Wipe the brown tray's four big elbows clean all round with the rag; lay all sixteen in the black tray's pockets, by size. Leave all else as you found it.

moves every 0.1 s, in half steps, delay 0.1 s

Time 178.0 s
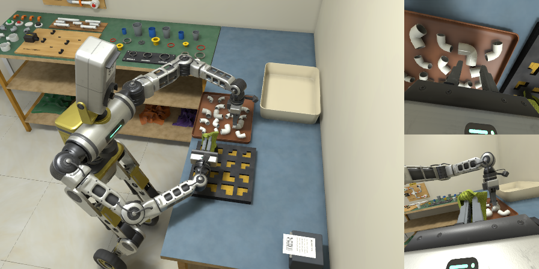C547 R503780512518479596598500482006e431788422 L536807562500600500484500401040e474748598

hold
hold
L500512500
L501526503
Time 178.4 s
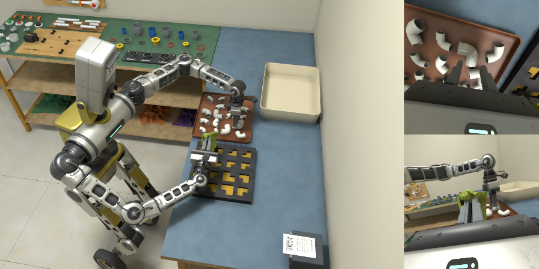C547 R503779512518479596598500482006e431788422 L536808562500600500486500401040e474748598

L501532503
L500528500
L500520500
L500512500
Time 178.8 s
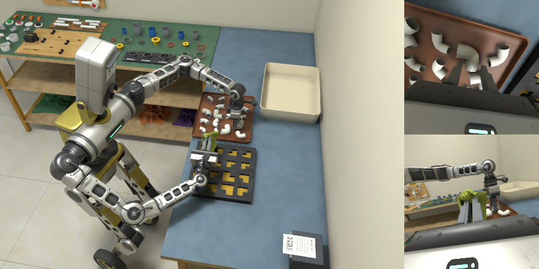C547 R503780512518479596598500482006e431788422 L536815562500600501486501401040e474750598

L500506500
L500504500500500500460
hold
L500500500
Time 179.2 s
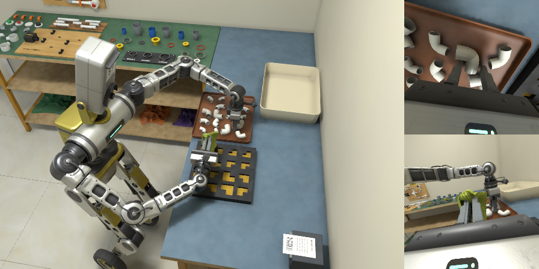C547 R503779512518479596598500482006e431788422 L536816562500600501486501401026e474750598

hold
R497500501 L500498500
R487500502 L500486500
R477502502 L500470500
R472500504 L500448500
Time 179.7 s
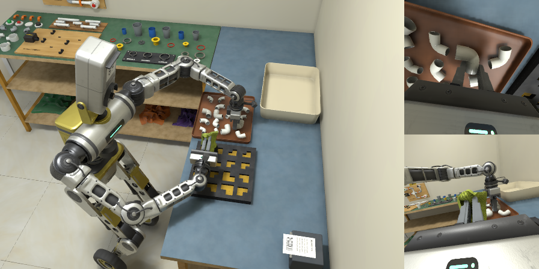C547 R501780512518479596598500482006e430789420 L536814562500600501486501401026e474749598

R474500505 L496428495497504501500
R483500504 L480416478487526502500
L461418460478550501500
L445432445471570498500
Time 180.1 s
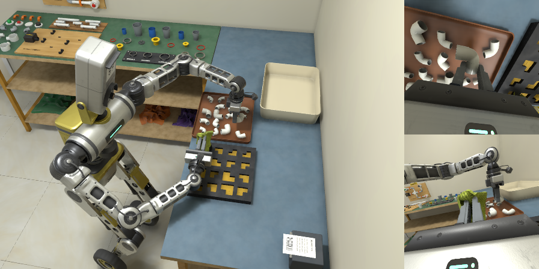C547 R497780513518479596598500482006e428790418 L533798559500600494473494404026e471746600

L432446435464584494500
L428452430461590487500
L429452428458590481500
L430452426456586475500
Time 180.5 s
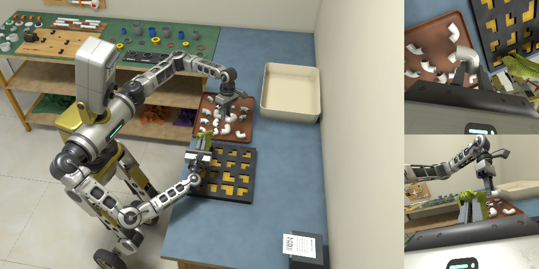C547 R497780513517479596598500482006e428790418 L518786545495595470422478442026e464746606

L429452428455584470500
L430452431456578465500
L434454436459570463500
L451466451467552470500
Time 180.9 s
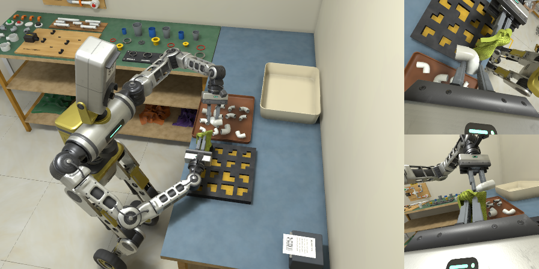C547 R497780513517479596598500482006e428790418 L503776530491583446400491503026e458745610

L471478468478534479500
R500500500 L488490485489516491500
L496496495
L500500500
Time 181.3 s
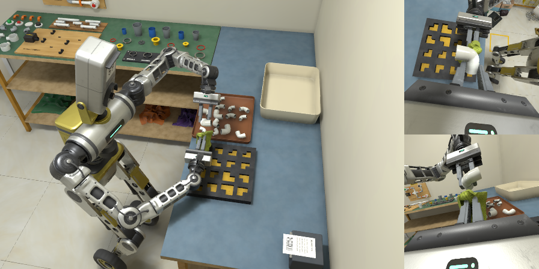C547 R497780513517479596598500482006e428790418 L498772524489577437403506525026e456745611

hold
hold
hold
hold
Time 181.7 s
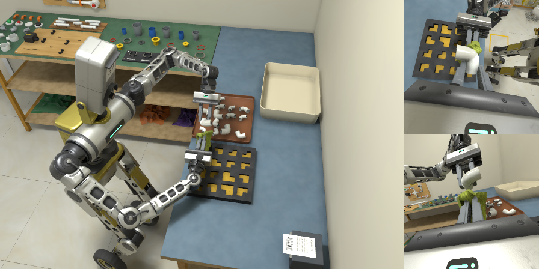C547 R497780513517479596598500482006e428790418 L498772524488577437403505524026e456745611

hold
hold
R503500514 L494512475
R506498525 L493522454499504494500
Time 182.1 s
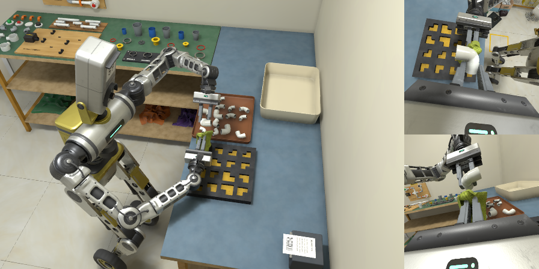C547 R497780513518479596598500482006e428790419 L498772524489577437403505524026e457745610

R506490509 L500520465496520483500
R507482481 L511508490495536471500
R511480471502500501500 L520502503498552457500
R515482479 L522502502505566447500
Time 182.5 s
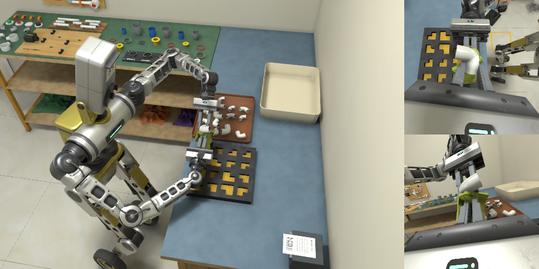C547 R498777513518480596598500482006e429789418 L498775518489577437411521541026e461746608

R517486484 L526498500510574442500
R512484484 L526494495510580442500
R508486484498500499500 L524492491511582444500
R504490486494500501500 L521492489514584447500
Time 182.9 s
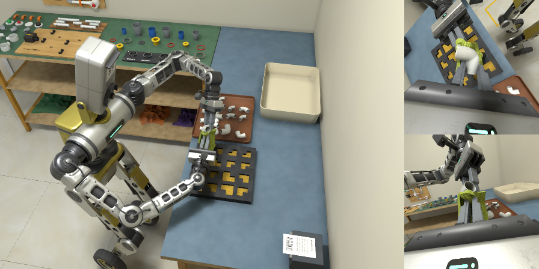C547 R501774509518479596598500482006e430786417 L504774518490585448462545581026e469746602

R505492489489500503500 L518490485514586450500e541492460
R506490490482500503500 L516490482511586455500e539488460
R503484495479500504500 L512490481511576462500
R501476498479500504500 L505494484512562472500
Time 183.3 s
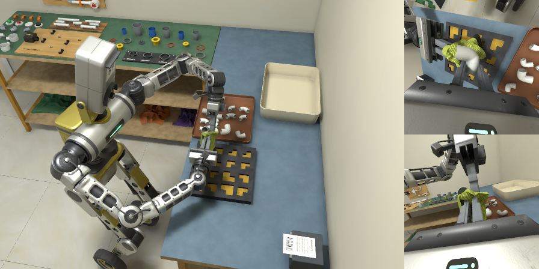C547 R502772506518489598598500482006e432778412 L508772515493592461532539586026e477744594

R497472501479500504500 L502494489513538482500
R496474502482500503500 L499498497513512494500
R491488504 L497502508509474508500
R485506502500500500500 L495506516504442517500
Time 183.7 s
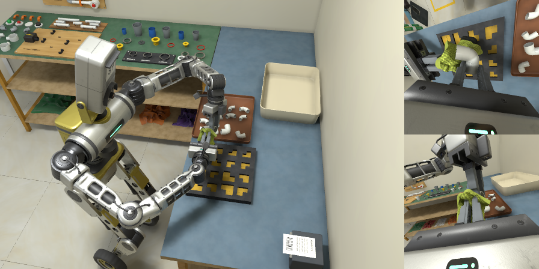C547 R502766506518503598598500482006e435768408 L508771513494596472553527581026e481743590

R487516499506500499500 L492506521500424523500
R488516500506500499500 L488506519498414527500
R494518501508500498500 L483506516498410529500
R496518502511500497500 L480506513496410533500
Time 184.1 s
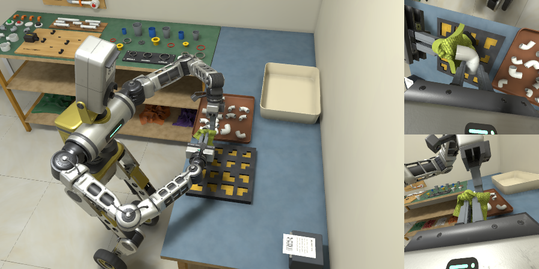C547 R499769506519500598598500481006e432773407 L506773518495595470496530595026e476744595

R496516507513498498500 L478504510495408535500
R496510510510498499500 L475502506495406535500
R497506512508500498500 L472502504499406537500
R494506513508500498500 L472500499499408539500
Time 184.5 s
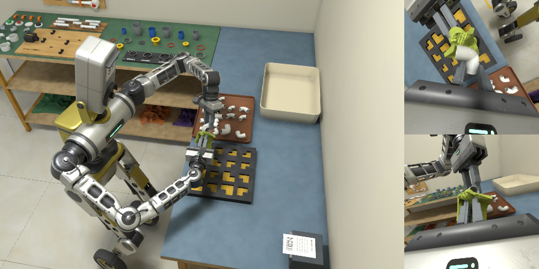C547 R498772507518492598598500482006e431780410 L501773520494593464431522569026e471744601

R488508512 L474498496501414536500
R479510511e496508500 L478496494505422534500e492492505
R473508509e492504486 L480494490506426532500
R471502508497500501500e493500481 L483494489507434528500
